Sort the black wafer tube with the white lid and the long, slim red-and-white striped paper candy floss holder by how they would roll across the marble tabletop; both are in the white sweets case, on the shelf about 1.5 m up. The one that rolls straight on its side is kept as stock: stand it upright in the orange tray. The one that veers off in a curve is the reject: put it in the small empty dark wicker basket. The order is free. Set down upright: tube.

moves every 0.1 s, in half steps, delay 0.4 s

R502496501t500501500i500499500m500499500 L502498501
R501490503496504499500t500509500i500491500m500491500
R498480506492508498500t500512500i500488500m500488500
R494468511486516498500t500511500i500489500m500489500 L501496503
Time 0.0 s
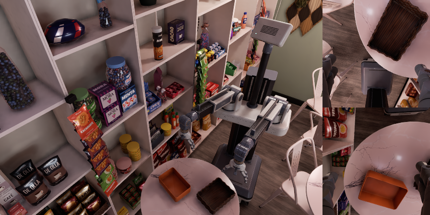C540 R522817518500600500587500450126t500425646i512574647m488574647e542759535 L597816449500600501413500549126t500575645i512426647m488426647e614757468

R491458514482522496500t500508499i500490499m500490499
R491450516478526495500t500507500i500490500m500490500
R488444517477528494500t500506500i500496500m500496500
R488442517475530494500t500506500i500496500m500496500
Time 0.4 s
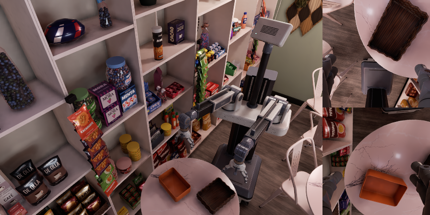C540 R522815519501600496585497447112t500435646i512564647m488564647e541758536 L597816449501600501413500549126t500575645i512426647m488426647e614757468

R490442518475530494500t500503501i500493500m500493500
R490440518475530494500t500499500i500498500m500498500
R488440517475530494500t500501500
R488440517475530494500t500512500i500492500m500492500
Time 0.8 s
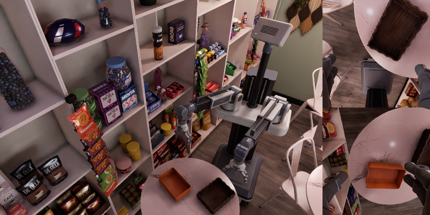C540 R519804521502598480573485433095t500443646i512555647m488555647e539751546 L597816449501600501413500549126t500575645i512426647m488426647e614757468

R490440518473528493500t500502500i500501500m500501500
R490440518473528493500
R490440518475530494500t500495499
R490440518475530494500
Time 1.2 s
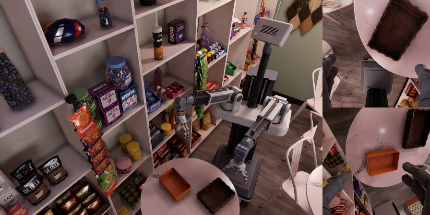C540 R517792524500592462555469423090t500445646i512552647m488552647e538744558 L597816449500600501413500549126t500575645i512426647m488426647e614757468

R491442516475528494500
R491442516473528493500
R491440516473530493500
R491440516473530493500
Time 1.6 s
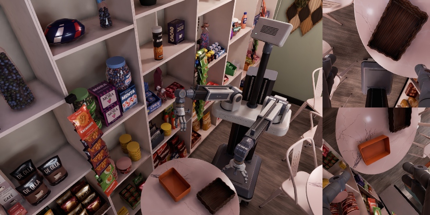C540 R514780527494584446537451421088t500446646i512552647m488552647e539738569 L597816449501600501413500549126t500575645i512426647m488426647e614757468

R491442516475528494500
R491442516475528494500
R491442516473528493500
R493442516473530493500
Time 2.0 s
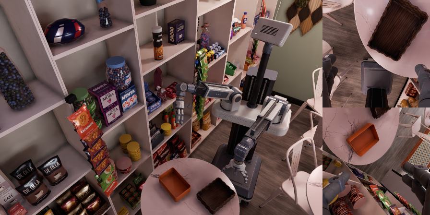C540 R511767530484572433517435426089t500446645i512552647m488552647e542734578 L597816449501600501413500549126t500575645i512426647m488426647e614757468

R492444518473530493500
R492444518473528493500
R490444518473528493500
R491444516475530494500
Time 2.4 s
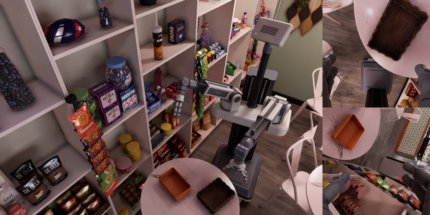C540 R509755533473560425499421438089t500446645i512552647m488552647e546730585 L597816449501600501413500549126t500575645i512426647m488426647e614757468

R491444514475530494500
R491446516473528493500
R490446518473528493500
R490446518473528493500
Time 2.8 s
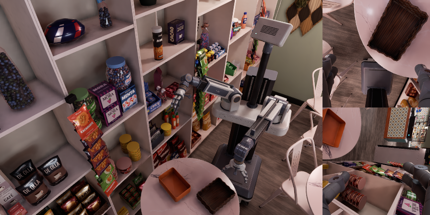C540 R506744537459546422483412456089t500446645i512552647m488552647e552728590 L597816449501600501413500549126t500575645i512426647m488426647e614757468

R493444516472528495500
R493446516472528495500
R494446517472528495500
R494446517472528495500
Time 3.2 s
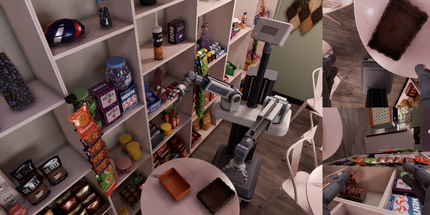C540 R503732540445534424472406479089t500446645i512552647m488552647e557726592 L597816449501600501413500549126t500575645i512426647m488426647e614757468

R494446519470528494500
R496448520470526494500
R498450520470526496500
R497450522470526496500
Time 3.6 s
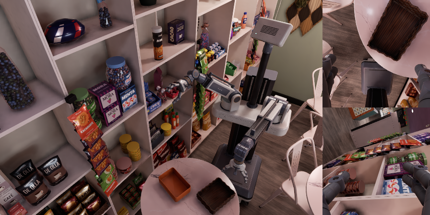C540 R501721544431522431466406504089t500446645i512552647m488552647e562723592 L597816449501600501413500549126t500575645i512426647m488426647e614757468

R497452522470526496500
R498454525470524496500
R498456525467524498500
R498458525467524498500
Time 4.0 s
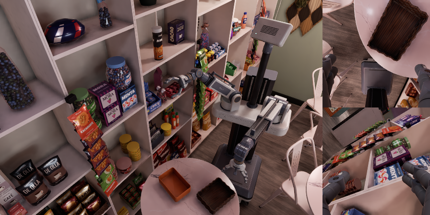C540 R500710548419510442466411531089t500446645i512552647m488552647e567720590 L597816449500600501413500549126t500575645i512426647m488426647e614757468

R498458525467524498500
R500458525467524498500
R500458527466524500500
R501458528468524502500
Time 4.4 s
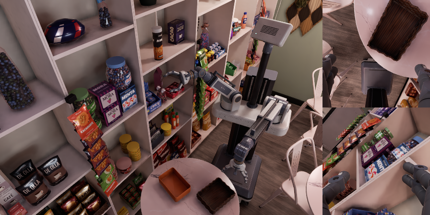C540 R498701553410501456472422556089t500446645i512552647m488552647e570717587 L597816449500600501413500549126t500575645i512426647m488426647e614757468

R501460530468524502500
R501460530468524502500
R499458529467524504500
R500458532467526504500
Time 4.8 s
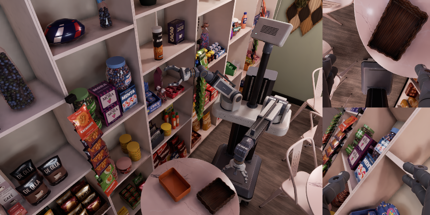C540 R498692559404493472483438576089t500446645i512552647m488552647e572714584 L597816449500600501413500549126t500575645i512426647m488426647e614757468

R500460534469526505500
R499460535471526505500
R499460535471528505500
R501460536471530505500
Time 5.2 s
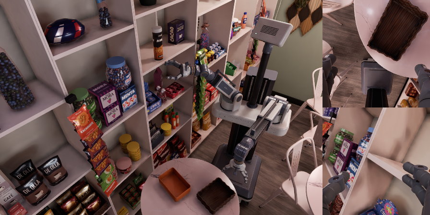C540 R498684565401486492498457590089t500446645i512552647m488552647e573710580 L597816449500600501413500549126t500575645i512426647m488426647e614757468

R501462536473532506500
R499464535477530505500
R498466533480528502500
R497470528485524501500
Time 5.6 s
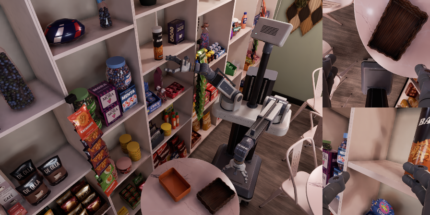C540 R497676573402484514518478596089t500446645i512552647m488552647e572705575 L597816449500600501413500549126t500575645i512426647m488426647e614757468

R496476524489520501500
R499486516494514500500
R501492509
hold
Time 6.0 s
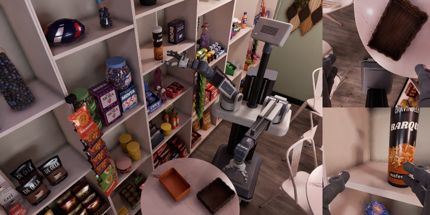C540 R497669580408485537538494592089t500446645i512552647m488552647e568697569 L597816449500600501413500549126t500575645i512426647m488426647e614757468

hold
hold
hold
hold
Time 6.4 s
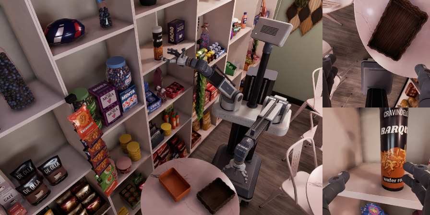C540 R496666583411487544545498589089t500446645i512552647m488552647e565693566 L597816449500600501413500549126t500575645i512426647m488426647e614757468

R503496503
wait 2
R503496503500502500500t500503500
R501490509498508499500t500505500i500499500m500499500
R501484515496514499500t500510500i500495500m500495500
R497476522494522498500t500502500i500499500m500499500
R493472527493526496500t500508500i500494500m500494500
R484468535492528493500t500495500i500500499m500500499
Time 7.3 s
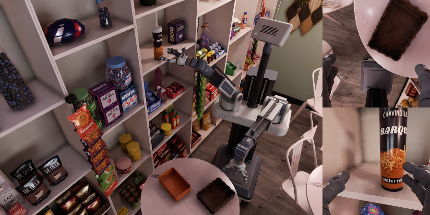C540 R496666583412487545545497589089t500446645i512552647m488552647e565692566 L597816449500600501413500549126t500575645i512426647m488426647e614757468

R477464539492528491500t500503500i500494500m500494500
R466464539492524491500t500495500i500502500m500502500
R458468539494518494500
R460478538495512496500i500503500m500503500
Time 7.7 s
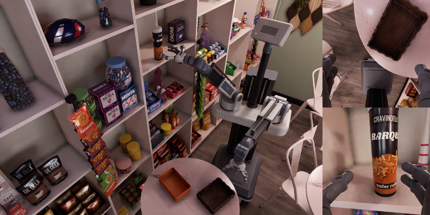C540 R496662588418490557557500582080t500453645i512550647m488550647e560686563 L597816449500600501413500549126t500575645i512426647m488426647e614757468

R468486534497508497500
R479492525499506497500
R488496517
R495496509
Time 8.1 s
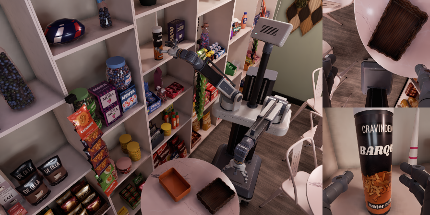C540 R489656596429498571571500571080t500451646i512548647m488548647e547675562 L597816449500600501413500549126t500575645i512426647m488426647e614757468

hold
hold
R504498501
Rt500505500i500496500m500496500
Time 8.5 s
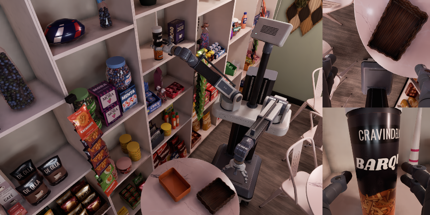C540 R483654601433500574574500567083t500450646i512549647m488549647e540672564 L597816449500600501413500549126t500575645i512426647m488426647e614757468

Rt500506500i500495500m500495500
hold
Ri500495500m500495500
Ri500495500m500495500
Ri500495500m500495500
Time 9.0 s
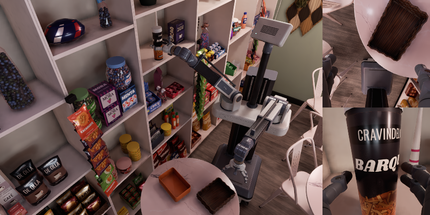C540 R483654602432500574574500568079t500452646i512548647m488548647e540672565 L597816449500600501413500549126t500575645i512426647m488426647e614757468

Rt500504500i500495500m500495500
Rt500505500i500495500m500495500
Ri500495500m500495500
Rt500505500i500495500m500495500
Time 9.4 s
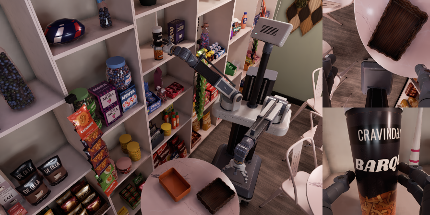C540 R483654602432500574574500568070t500455646i512542647m488542647e540672565 L597816449500600501413500549126t500575645i512426647m488426647e614757468

Rt500501500i500499500m500499500
Rt500507499i500495499m500495499
Rt500514497i500490498m500490498
Rt500519496i500486497m500486497
R504496501i500487498m500487498
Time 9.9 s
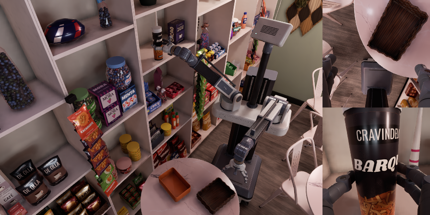C540 R483654602432500574574500568061t500460646i512537647m488537647e540672565 L597816449500600501413500549126t500575645i512426647m488426647e614757468

R504492501t500519497i500485498m500485498
R504484501
R504478501
R504476501
R504482501
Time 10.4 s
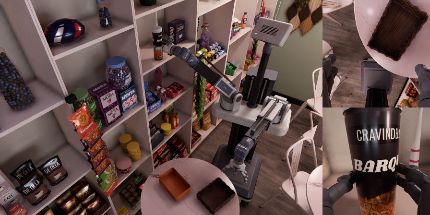C540 R483654602432500574574500568058t500462645i512536646m488536646e540672565 L597816449501600501413500549126t500575645i512426647m488426647e614757468

R503490503
hold
hold
R506496481501498503500
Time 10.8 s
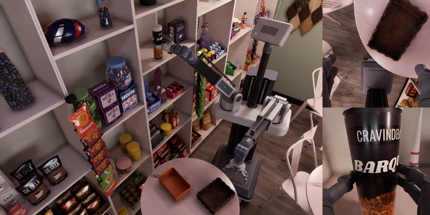C540 R483651602432500574574500568058t500462645i512537646m488537647e540669564 L597816449501600501413500549126t500575645i512426647m488426647e614757468

R510496457501494503500
R514500431500486500500
R517502415500480500500
R519508403499472502500
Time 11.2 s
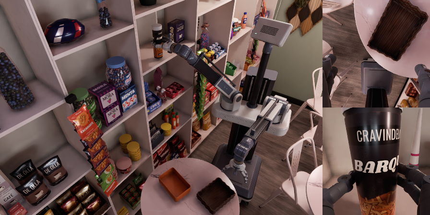C540 R483650602432500574574500568058t500462645i512537647m488537647e540668565 L597816449501600501413500549126t500575645i512426647m488426647e614757468

R518516399499466502500
R518526407500462500500
R514534418501460498500
R510540430499460497500
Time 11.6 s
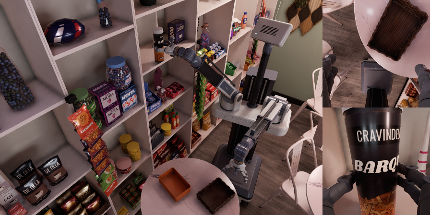C540 R485651586425499566566500575058t500462645i512537647m488537647e544669556 L597816449501600501413500549126t500575645i512426647m488426647e614757468

R507546439498460499500
R505552445500460500500
R505558451500460500500
R505564453500460500500
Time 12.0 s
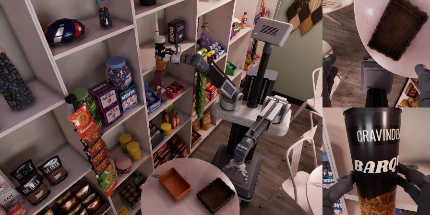C540 R487658565409500543543500591058t500462645i512537647m488537647e555675551 L597816449501600501413500549126t500575645i512426647m488426647e614757468

R505570453500460500500
R506578449500460500500
R506584449499460497500
R507590447499462497500
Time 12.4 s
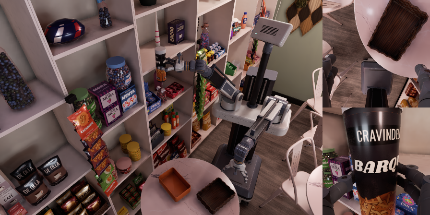C540 R487670553401500515515500599058t500462645i512537647m488537647e561686554 L597816449501600501413500549126t500575645i512426647m488426647e614757468

R507592447501466498500
R504594449501470498500
R504594449501474498500
R504596449501476498500
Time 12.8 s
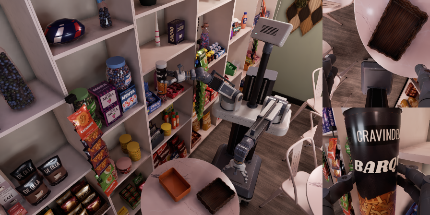C540 R487688541401500486486500599058t500462645i512537647m488537647e563702560 L597816449500600501413500549126t500575645i512426647m488426647e614757468

R506596449501478498500
R507598452501480498500
R507598452500482500500
R510596451499482502500
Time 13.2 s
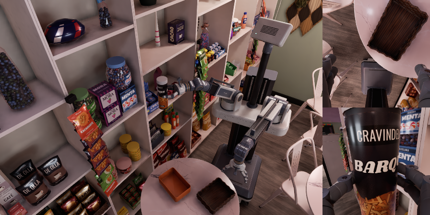C540 R488709529406501466466500594058t500462645i512537647m488537647e563719562 L597816449500600501413500549126t500575645i512426647m488426647e614757468

R510596451499484502500
R511598453500484500500
R513598454500484500500
R513598454500486500500
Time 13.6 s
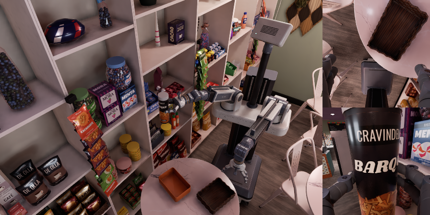C540 R489730518412501453453500588058t500462645i512537647m488537647e562736561 L597816449500600501413500549126t500575645i512426647m488426647e614757468

R513598454500486500500
R513600454500486500500
R512600456500486500500
R515600454502486501500
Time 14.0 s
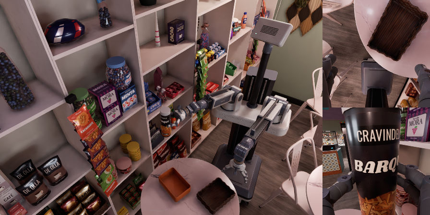C540 R491751507418500443443500582058t500462645i512537647m488537647e561754557 L597816449500600501413500549126t500575645i512426647m488426647e614757468

R515600454500486500500
R517600455501486498500
R517602455501486498500
R517600455500488500500
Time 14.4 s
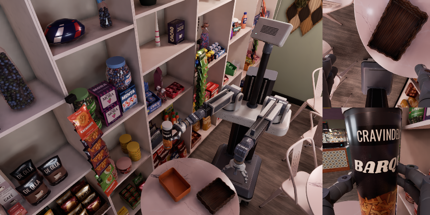C540 R492773497424500435435500576058t500462645i512537647m488537647e559771553 L597816449500600501413500549126t500575645i512426647m488426647e614757468

R516600457500488500500
R518600458501488498500
R517598459501488498500
R516588463500490500500
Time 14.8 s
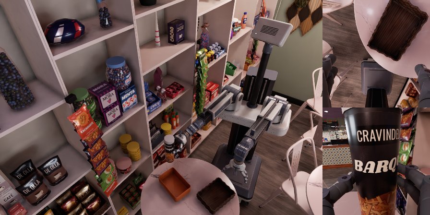C540 R495795487430500428428500570058t500462645i512537647m488537647e557788548 L597816449500600501413500549126t500575645i512426647m488426647e614757468

R514576469500492500500
R512558477500494500500
R507538484500494500500
R504518493
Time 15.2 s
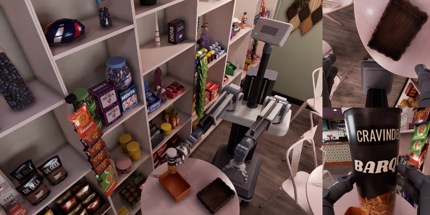C540 R498817478437500423423500563058t500462645i512537647m488537647e555806542 L597816449500600501413500549126t500575645i512426647m488426647e614757468

hold
hold
hold
hold
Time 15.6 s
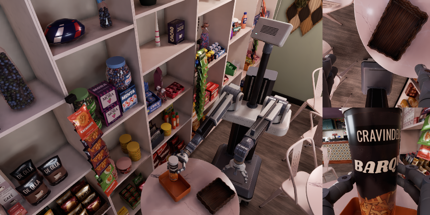C540 R500829473440499420420500560058t500462645i512537647m488537647e553818538 L597816449500600501413500549126t500575645i512426647m488426647e614757468

hold
R501494503
R501492503
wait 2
R502496501
hold
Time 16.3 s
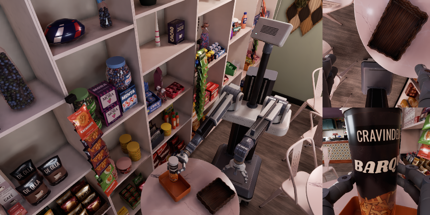C540 R500829473440500420420500560058t500462645i512537647m488537647e553819538 L597816449501600501413500549126t500575645i512426647m488426647e614757468

R502506501
R501526503
R501546503
R501560503
R502562501
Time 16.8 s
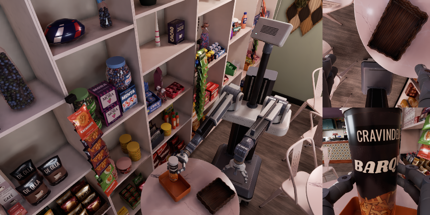C540 R500829473440500420420500560058t500462645i512537647m488537647e553819538 L597816449501600501413500549126t500575645i512426647m488426647e614757468

R502560501
R501548503
R501534503
R503522503
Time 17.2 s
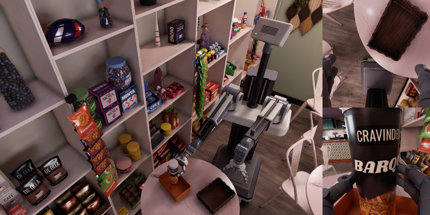C540 R500840473440500420420500560058t500462645i512537647m488537647e553826537 L597816449500600501413500549126t500575645i512426647m488426647e614757468

R502514501
R502506501
hold
hold
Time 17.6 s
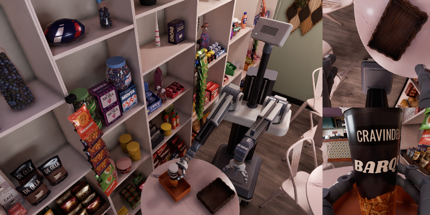C540 R500850473440500420420500560058t500462645i512537647m488537647e552836537 L597816449500600501413500549126t500575645i512426647m488426647e614757468

hold
Rt500509499i500492499m500492499
R501498503t500501500i500499500m500499500
R501496503t500499500i500502500m500502500
R503492503t500498500i500503500m500503500
R505486504500504500500t500497500i500504500m500504500
R508476507500506500500t500492500i500508500m500508500
R515458513497510501500t500488500i500511500m500511500
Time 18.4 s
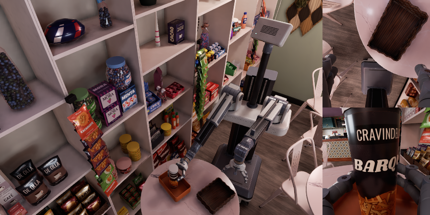C540 R500852473440500420420500560059t500461645i512537647m488537647e552838537 L597816449500600501413500549126t500575645i512426647m488426647e614757468

R520440517497516503500t500491500
R523420520496520505500
R525406527494522506500
R525398533494526506500
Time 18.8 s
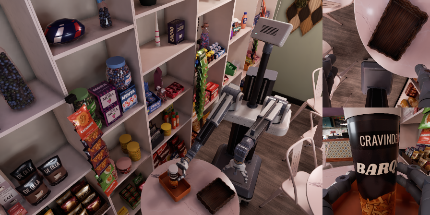C540 R500850474438500421421500562067t500457645i512541647m488541647e554836537 L597816449501600501413500549126t500575645i512426647m488426647e614757468

R523396539494528506500
R519394544496528507500
R514394547496530507500
R511394550496530507500
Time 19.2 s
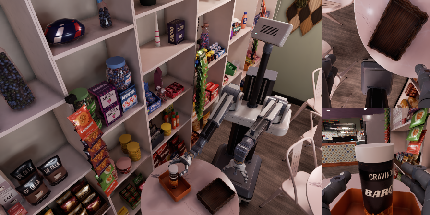C540 R505834478429496430430500571084t500449645i512550647m488550647e563825537 L597816449501600501413500549126t500575645i512426647m488426647e614757468

R507396551496530505500
R504396554496530505500
R502396553497530503500
R501398555499530504500
